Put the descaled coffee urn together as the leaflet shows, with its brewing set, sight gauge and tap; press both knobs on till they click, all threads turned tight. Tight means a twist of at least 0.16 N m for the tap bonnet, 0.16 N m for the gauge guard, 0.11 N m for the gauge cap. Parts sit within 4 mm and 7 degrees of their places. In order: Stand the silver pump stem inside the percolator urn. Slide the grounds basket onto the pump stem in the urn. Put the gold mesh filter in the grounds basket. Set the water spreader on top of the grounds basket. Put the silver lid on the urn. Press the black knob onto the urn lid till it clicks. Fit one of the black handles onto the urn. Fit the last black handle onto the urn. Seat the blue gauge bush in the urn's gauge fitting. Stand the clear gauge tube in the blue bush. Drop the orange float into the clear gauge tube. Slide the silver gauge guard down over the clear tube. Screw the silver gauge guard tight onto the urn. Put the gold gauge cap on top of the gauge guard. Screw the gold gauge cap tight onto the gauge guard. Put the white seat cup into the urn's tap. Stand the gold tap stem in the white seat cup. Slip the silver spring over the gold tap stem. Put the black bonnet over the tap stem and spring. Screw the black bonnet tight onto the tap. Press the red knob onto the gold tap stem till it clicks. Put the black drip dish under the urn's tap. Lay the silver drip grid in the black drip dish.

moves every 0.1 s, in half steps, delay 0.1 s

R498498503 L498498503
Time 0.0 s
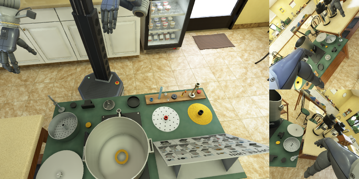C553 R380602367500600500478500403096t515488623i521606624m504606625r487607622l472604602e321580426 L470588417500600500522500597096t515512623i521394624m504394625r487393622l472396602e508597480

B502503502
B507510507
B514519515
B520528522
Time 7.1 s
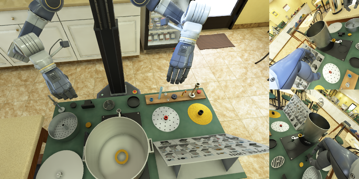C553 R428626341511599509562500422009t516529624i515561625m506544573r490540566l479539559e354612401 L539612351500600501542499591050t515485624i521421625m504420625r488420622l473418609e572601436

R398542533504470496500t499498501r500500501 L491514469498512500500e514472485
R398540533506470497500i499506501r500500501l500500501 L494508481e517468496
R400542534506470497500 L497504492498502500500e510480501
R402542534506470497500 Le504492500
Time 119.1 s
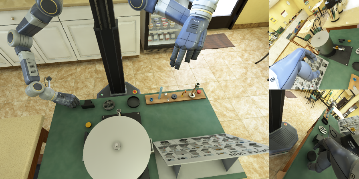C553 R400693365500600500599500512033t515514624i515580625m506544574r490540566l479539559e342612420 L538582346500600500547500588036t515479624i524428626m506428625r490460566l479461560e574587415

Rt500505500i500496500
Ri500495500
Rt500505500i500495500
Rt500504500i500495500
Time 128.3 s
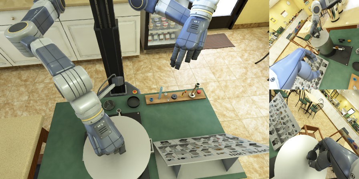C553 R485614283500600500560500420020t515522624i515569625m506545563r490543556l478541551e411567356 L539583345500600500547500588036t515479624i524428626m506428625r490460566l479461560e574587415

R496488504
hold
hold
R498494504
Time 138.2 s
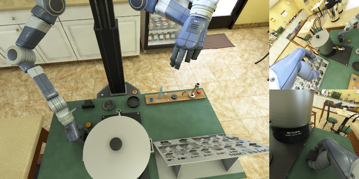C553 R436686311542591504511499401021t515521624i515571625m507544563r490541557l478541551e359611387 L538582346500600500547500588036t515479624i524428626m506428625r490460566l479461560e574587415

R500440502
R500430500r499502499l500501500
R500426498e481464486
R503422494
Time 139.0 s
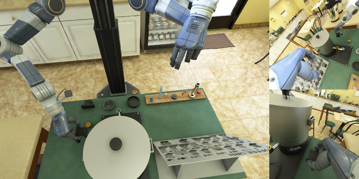C553 R437653307542591504511500401022t515521624i515571625m507545563r490543556l478542551e353596382 L538582346500600500547500588036t515479624i524428626m506428625r490460566l479461560e575587415

R513402469e510444463
R516402463e518446462
R519406458e524450462
R521418452e534456459
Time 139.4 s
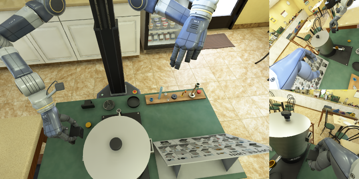C553 R441632298542591504511500401022t515521624i515571625m507545563r490543556l478542551e356584374 L538582346500600500547500588036t515479624i524428626m506428625r490460566l479461560e574587415

R522436446e545468458
R524454442500500500500e550476461
R524470444
R519488452
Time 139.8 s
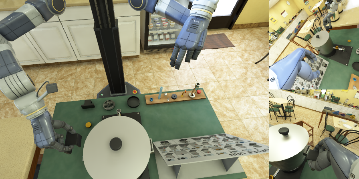C553 R446621286542591505511500401022t515521624i515571625m507545563r490543556l478542551e366578366 L539583346500600500547500588036t515479624i524428626m506428625r490460566l479461560e574587415

R514502461
R509510475
R503510488
R500508496
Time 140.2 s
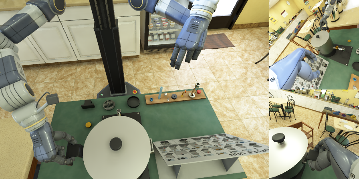C553 R449622279542591505511500401022t515521624i515571625m507545563r490543556l478542551e372579363 L539583345500600500547500588036t515479624i524428626m506428625r490460566l479461560e575587415

R498504500
R498502502
hold
hold
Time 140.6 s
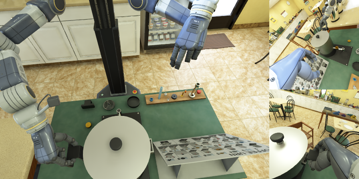C553 R449624279542591505511500401022t515521624i515571625m507545563r490543556l478542551e373580363 L539583346500600500547500588036t515479624i524428626m506428625r490460566l479461560e575587415

hold
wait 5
R500498504504500500500
R502500502508500501500
R504500500508500501500
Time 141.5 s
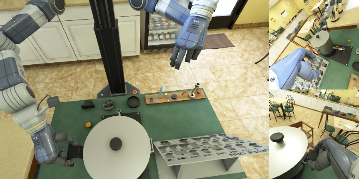C553 R449624279542591507511502401022t515521624i515571625m507545563r490543556l478542551e373580363 L538582346500600500547500588036t515479624i524428626m506428625r490460566l479461560e575587415

R504500500510500501500
R502500502510500501500
R502500502508502501500
R500502502
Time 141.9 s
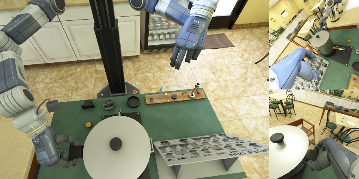C553 R450624279541590513511509401022t515521624i515571625m507545563r490543556l478542551e377579361 L539583346500600500547500588036t515479624i524428626m506428625r490460566l479461560e575587415

R500502502
R498504504
R498504504
R500502502
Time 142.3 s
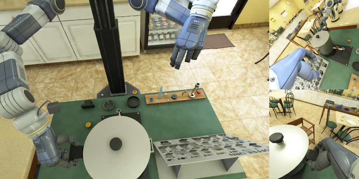C553 R450625279541590514510510401022t515521624i515571625m507545563r490543556l478542551e377579361 L539582346500600500547500588036t515479624i524428626m506428625r490460566l479461560e575587415

R500500500
R500500500
R500500500498500500500
R500500504494500499500
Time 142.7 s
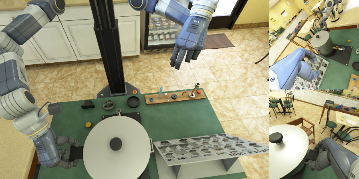C553 R450626278541590513510510401022t515521624i515570625m507545563r490543556l478542551e378579361 L539583346500600500547500588036t515479624i524428626m506428625r490460566l479461560e575587415

R497504508488500499500e483504506
R497508510486500499500e481504506
R497508510488500499500
R499504508492500499500
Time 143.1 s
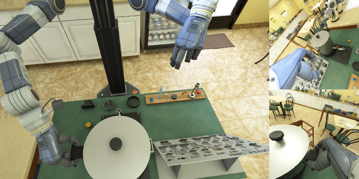C553 R450627279542591505510501401022t515521624i515570625m507545563r490543556l478542551e374580363 L538582346500600500547500588036t515479624i524428626m506428625r490460566l479461560e575587415

hold
hold
hold
R500502502
R500508502
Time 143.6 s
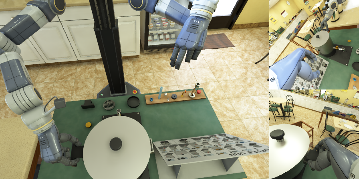C553 R450628280542591504510500401022t515521624i515570625m507545563r490543556l478542551e373581363 L539582346500600500547500588036t515479624i524428626m506428625r490460566l479461560e575587415

R500514504
R500516504
R500514502
R500510502
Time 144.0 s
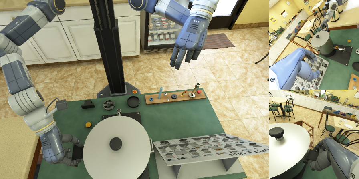C553 R451631280542591504510500401022t515521624i515570625m507545563r490543556l478542551e374583363 L539582346500600500547500588036t515479624i524428626m506428625r490460566l479461560e575587415

hold
R498500504
hold
hold
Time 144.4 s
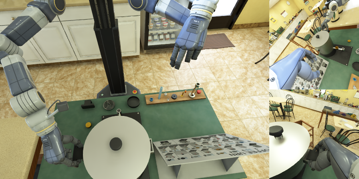C553 R451632280542591504510500401022t515521624i515571625m507545563r490543556l478542551e374583363 L538582346500600500547500588036t515479624i524428626m506428625r490460566l479461560e575587415

Rt501512498i502489498
Rt500504499i500496499
Rt500499500i500501500
Rt500498500i500502500
Rt500497500i500503500
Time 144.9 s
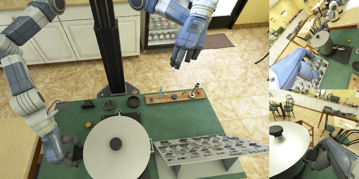C553 R450632280542591504510500401023t515520624i515572625m507545563r490543556l478542551e373583363 L538582346500600500547500588036t515479624i524428626m506428625r490460566l479461560e575587415

Rt500496500i500504500
Ri500504500m500499505r500498504l501498503
Rm500499506r500499503l500499503
Rm500500506r500498507l500499504
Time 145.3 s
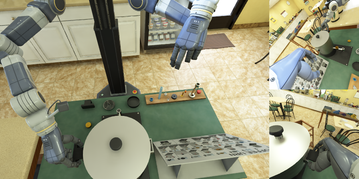C553 R451632280542591504510500401029t515516624i515577625m507544565r490542558l478541553e373583363 L539583346500600500547500588036t515479624i524428626m506428625r490460566l479461560e575587415

Rm500500506r500499504l500499502
Rm500500505r500500504l501498504
Rm500500504r500500502
Rr500500502l501499503
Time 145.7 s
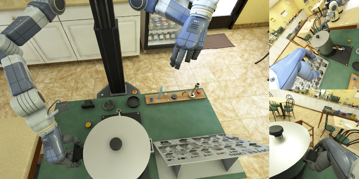C553 R451632280542591504510500401030t515516624i515577625m507544573r490541563l478539557e373583363 L539582346500600500547500588036t515479624i524428626m506428625r490460566l479461560e575587415

Rr500500502
Rr500500502 Lt500503501i499495501m500504498
Rr500499501 Lt500513502i497484502m499517487
Lt500525500i494475500m499526469
Lt500528498i493475497m500523460
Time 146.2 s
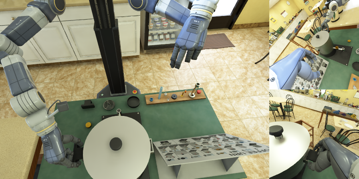C553 R451632280542591504510500401030t515515624i515577625m507544574r490541566l479539559e373583363 L539582346500600500547500588040t515483626i523421627m506435621r490460566l479461560e575587415

Lt501521497i495483496m501510469
Lm501502481
hold
Lt500501500i499499500m500500495
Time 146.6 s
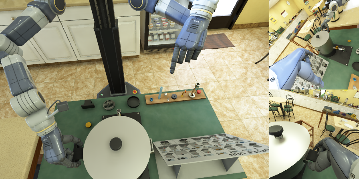C553 R451632280542591504510500401030t515515624i515577625m507544574r490540566l479539559e373583363 L539582346500600500547500588071t515512623i516395624m506457577r490460566l479461560e575587415

Lm500500498
hold
Lt500497501i500502501
R500494504 L494502503500502500500t500489502i500509502
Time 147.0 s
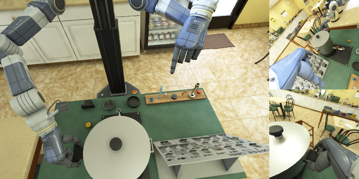C553 R451632280542591504510500401030t515515624i515577625m507544574r490540566l479539559e373583363 L539582346500600500547500588072t515512623i515395624m506457574r490460566l479461560e575587415

R498490504500498500500 L490506503t500487501i500511501
R493484509500496502500 L481512506500504502500t500488500i500513500
R488478517500494504500 L473520507502506502500t500491500i500511500
R483468528499492506500 L459530510502510504500t499488500i500513500
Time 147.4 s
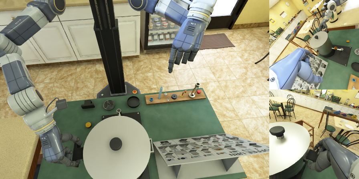C553 R450629281540591505513500401030t515515624i515578625m507544574r490540566l479539559e372582364 L535586346499600501550500587048t515497624i515411625m506457574r490460566l479461560e574590415

R478462540499486510500e469472511 L446542512502512504500t500495500i500504500
R470458553497480514500 L434552513504516504500t500500499i500501500
R463456564496476516500 L426560514505518507500t500497500i500503500
R456458574496474516500 L420564518505520509500i500505500
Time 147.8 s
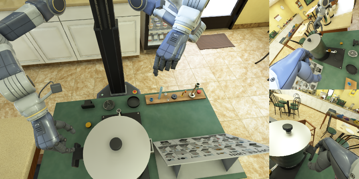C553 R444622290532594507524499403030t515515624i515578625m507544574r490540566l479539559e365577366 L523595348496600503558500581040t515492624i515416625m506457574r490460566l479461560e571596414

R453462580494472517500e446474536 L418568517505520507500t500495500
R451470585494470519500e445474542 L416570517505520507500t500498500i500502500
R451478587494470519500e447478547 L416568517505520507500t500501500e468544497
R453488585492472517500e448486551 L416568517505520507500t500499500i500503500e469542493
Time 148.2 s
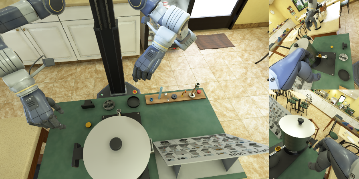C553 R432614310515599507546499411030t515515624i515578625m507544574r490540566l479539559e350570378 L503612352491599510571500570033t515487624i515421625m506457574r490460566l479461560e562610413

R453494582492472515500e452492553 L418570515507520507500i500499500e467540490
R458498574493474513500 L418570515507522507500i500499500
R465502565493480511500 L418570515505522507500
R472504551495484510500 L416568517505520507500
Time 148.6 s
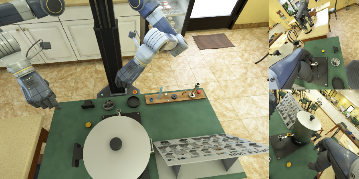C553 R422614326504600502562499421030t515515624i515578625m507544574r490540566l479539559e340570390 L484628356488598517582500558032t515486624i515421625m506457574r490460566l479461560e554618412

R480504538497488508500 L416568517508520505500
R487502525498492504500 L418570515508520505500
R495500513498496502500 L418570515508520505500e462516482
R497500508 L418570515508520505500e462510478
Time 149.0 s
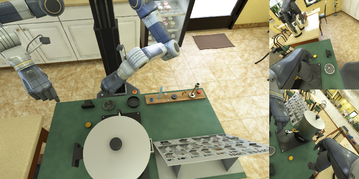C553 R419614331500600500567500425030t515515624i515578625m507544574r490540566l479539559e337570395 L465644359488596525590499544032t515486624i515421625m506457574r490460566l479461560e545623408

L418570515508520505500e456510475
R502500502500498500500 L416570517508520505500e453510471
R502498502 L416568517508520503500
L418568515508518503500
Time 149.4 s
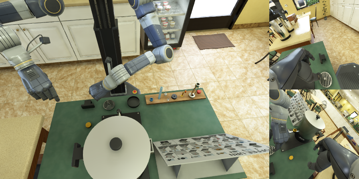C553 R419615331500600500567500426030t515515624i515578625m507544574r490540566l479539559e337571395 L449658362490594532595499531032t515486624i515421625m506457574r490460566l479461560e537625403

L420566514506518505500
L426562514506518505500
L434556511506516503500
L445548508504512502500
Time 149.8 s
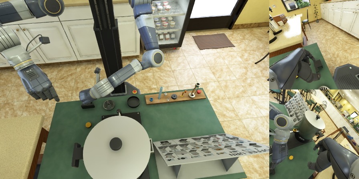C553 R419614331500600500567500426030t515515624i515578625m507544574r490540566l479539559e337571395 L432672366494592539599499517032t515486624i515421625m506457574r490460566l479461560e524625396

L457538507504508502500
L473530505502506502500
L486520502
L494512503500500500500
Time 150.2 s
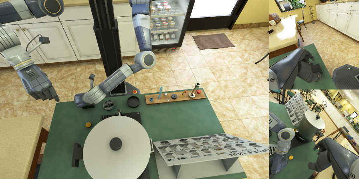C553 R418614331500600500567500426030t515515624i515578625m507544574r490540566l479539559e337571395 L424681367496591542600500510032t515486624i515421625m506457574r490460566l479461560e513624392

L498508504500500500500
hold
hold
hold
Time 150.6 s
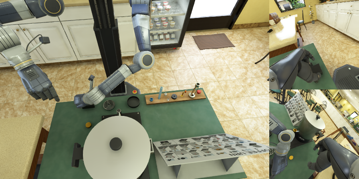C553 R419614331500600500567500426030t515515624i515578625m507544574r490540566l479539559e337571395 L423682367496591542599500510032t515486624i515421625m506457574r490460566l479461560e511624392

hold
hold
R504498502 L504498502
L506498503
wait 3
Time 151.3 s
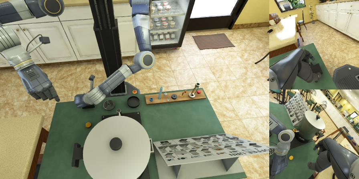C553 R419615332500600500567500426030t515515624i515578625m507544574r490540566l479539559e337571395 L423682367496591542599500510032t515486624i515421625m506457574r490460566l479461560e512624392

R502500504
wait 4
L502510500
L504520500500496500500e496500500
L504526500e498502502
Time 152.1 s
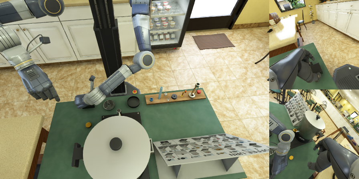C553 R419615332500600500567500426030t515515624i515578625m507544574r490540566l479539559e337571395 L424684367496591542599500511032t515486624i515421625m506457574r490460566l479461560e512624393

L504528500500496502500e494504503
L502526502
L502520502500498500500
L502510502
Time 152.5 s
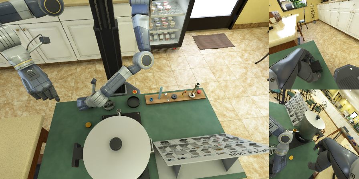C553 R419615332500600500567500426030t515515624i515578625m507544574r490540566l479539559e337571395 L424690367494591542599500513032t515486624i515421625m506457574r490460566l479461560e511625393

hold
hold
Lt500496500i500504500
Lt500495500i500505500
Lt500495500i500505500
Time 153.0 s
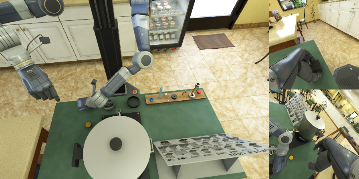C553 R419615332500600500567500426030t515515624i515578625m507544574r490540566l479539559e337571395 L424691367494591542599500513031t515485624i515422625m506457574r490460566l479461560e510625393

Lt500496500i500505500
Lt500496500i500505500
Lt500496500i500505500
Lt500498500i500502500
